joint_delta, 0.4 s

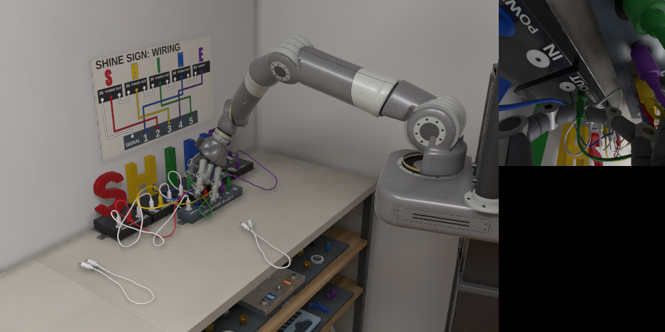R joints 9 69 -29 71 63 66 135, 784 -192 50, 44 37 -82, -68 73 -3, 11, tips 0 -20 158, 30 126 156, 0 15 158, -30 125 157. Torso joints 876. Base. Camera 57 1248 804, 31 -86 -40, -94 -34 -1

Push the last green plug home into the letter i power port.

R482500480490477499536507t500498500i500496503m500506501r500500500 B500500500
